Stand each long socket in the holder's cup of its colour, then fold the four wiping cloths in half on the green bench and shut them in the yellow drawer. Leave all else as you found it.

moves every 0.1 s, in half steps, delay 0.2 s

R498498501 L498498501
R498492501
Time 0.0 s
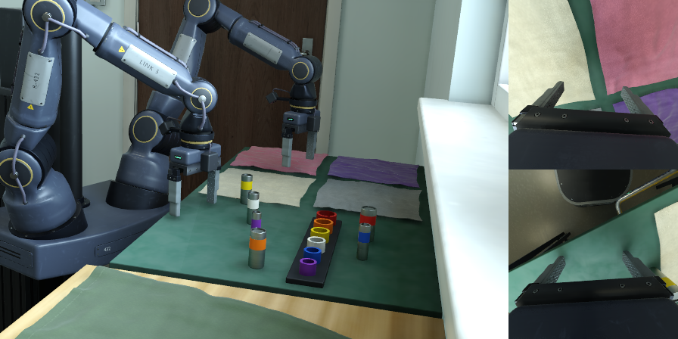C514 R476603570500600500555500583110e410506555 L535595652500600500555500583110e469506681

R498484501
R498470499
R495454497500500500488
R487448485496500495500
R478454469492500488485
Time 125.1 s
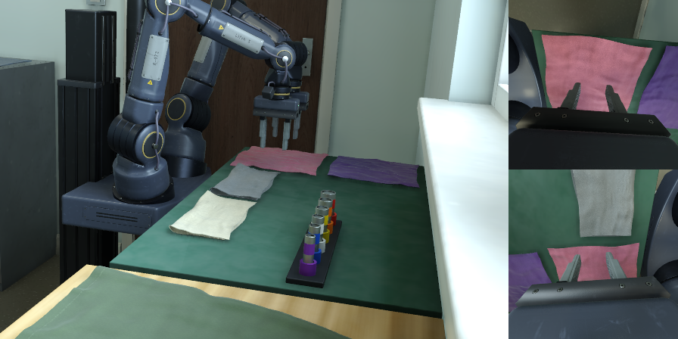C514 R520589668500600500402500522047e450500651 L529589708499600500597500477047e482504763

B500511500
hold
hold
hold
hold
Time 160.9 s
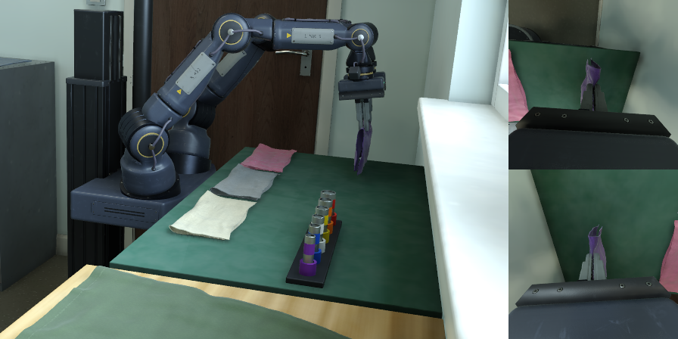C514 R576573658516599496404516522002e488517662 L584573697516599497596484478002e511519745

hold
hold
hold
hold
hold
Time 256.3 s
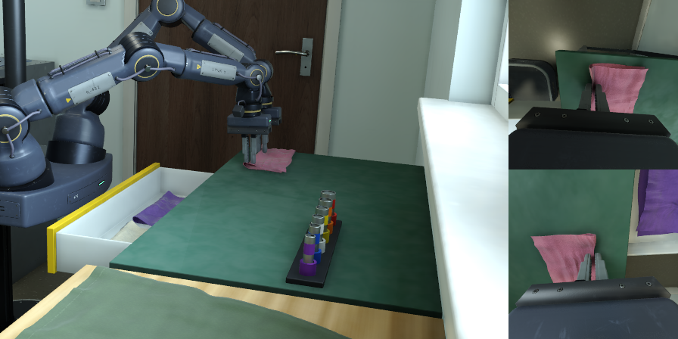C514 R505604677507600499403508522007e436533634 L513604714508600498597492477006e441506721

R498486496498500500500 L498484500500498500490
R496476498498500500495 L494474500
R494468500 L494468500
R494464500500500498500 L494464498
R494464498 L494464496
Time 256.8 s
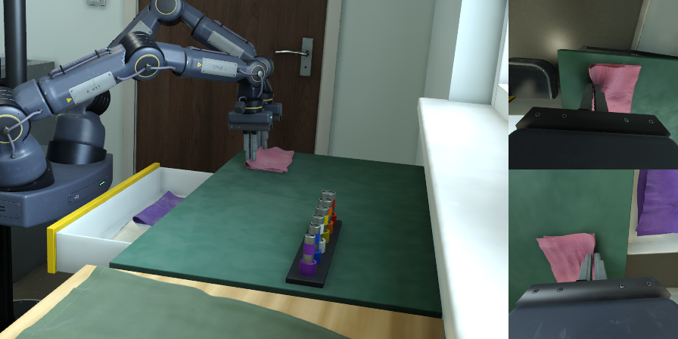C514 R505599676507600498403508522002e435531634 L513599714508600498597492478002e439504722

R492464495498500498500 L492464493500498498500
R491466493 L491466493
R491468491500500498500 L491468493500500498500
R491466489500500498500 L491466491
R489466489 L491466487498500498500
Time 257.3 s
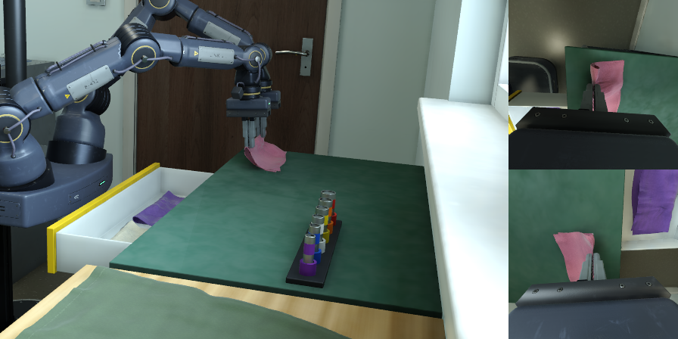C514 R503591675509600497403509522002e433526633 L511590713509600498597491479002e434501722

R489466489498500496500 L491466487498500496500
R489468489 L489468489
R491468489 L489466491500500498500
R491466489500500498500 L491466489500500498500
R489466491 L491468489500500496500
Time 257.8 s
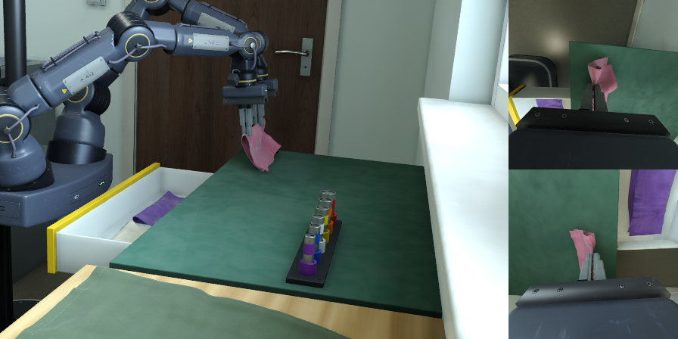C514 R501582673511599496403512522002e430520630 L509582710511599498597489479002e429497722

R489466489500500496500 L489466489
R491472489 L489470491
R493474491 L493474491498500498500
R493480493 L494480494
R494486496498500498500 L494486496
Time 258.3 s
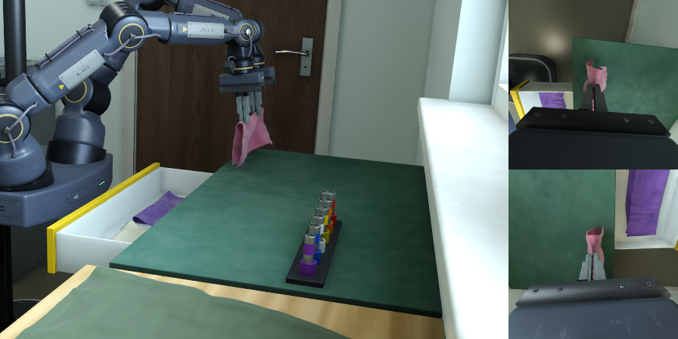C514 R499575671513599497403514522002e427516628 L507574708513599497597487479002e425495723

L496492496
hold
R498498498
hold
hold
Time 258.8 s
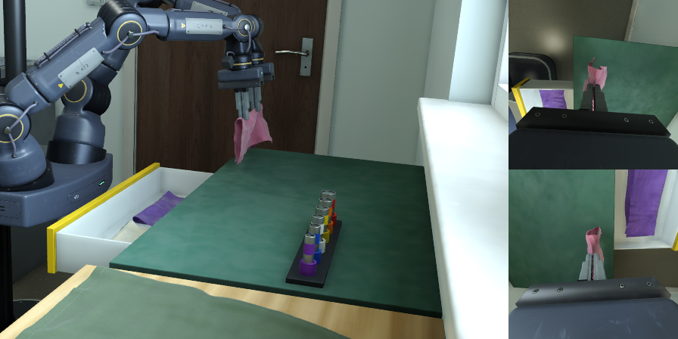C514 R499573670514599496403514522002e426515628 L507573707513599497597486479002e424495723

hold
hold
R498500498
hold
hold
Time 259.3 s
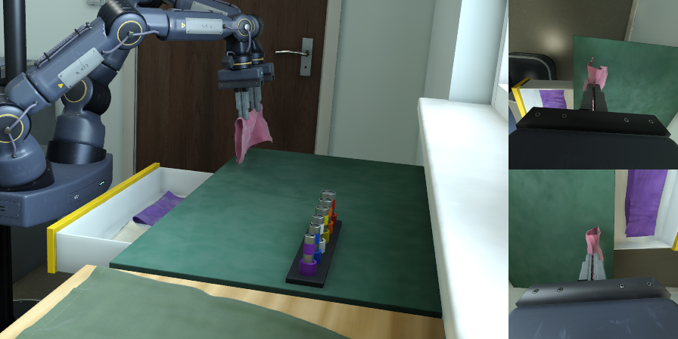C514 R499573670514599496403514522002e426515628 L507573707513599497597486479002e424495723

hold
R496498498
hold
hold
hold
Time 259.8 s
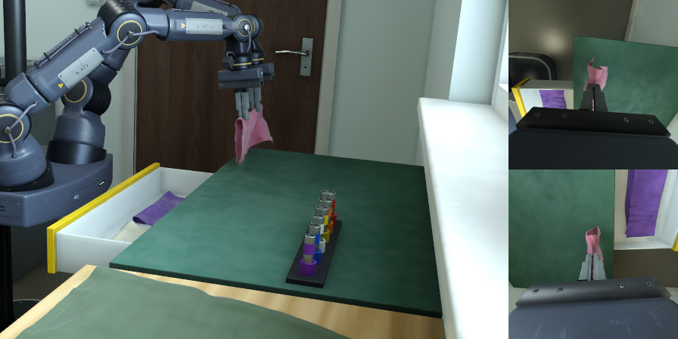C514 R499573670514599496403514522002e426514627 L507573707513599497597486479002e424495723

hold
hold
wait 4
R496498496 L496498496
R494498494 L493498493
R491498489 L491498489
